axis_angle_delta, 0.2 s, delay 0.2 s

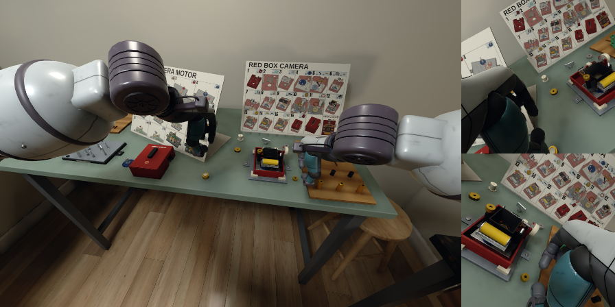R 661 -152 44, 3 0 -100, 100 0 3, 14, tips 24 34 133, 26 83 135, 9 55 93. L 640 137 127, 4 -10 -99, -99 12 -5, 11, tips 24 -36 133, 26 -81 136, 8 -54 93. Base. Head 9 39. Camera 262 13 422, 77 12 -63, 15 -99 0

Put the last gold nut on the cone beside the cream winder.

right position: 0.0 0.2 -0.8; rotation: 0.34 -0.66 0.67 0.1; gripper: 1.4; thumb: 0.0 0.0 0.0; index: 0.0 0.0 0.0; middle: 0.0 0.0 0.0
left position: 0.1 0.1 0.0; rotation: 0.29 0.84 0.45 0.2; gripper: 1.2; thumb: 0.0 0.1 0.0; index: 0.0 0.0 0.0; middle: 0.0 0.0 0.0
base: 0.0 0.0 0.0
head: -0.1 0.0
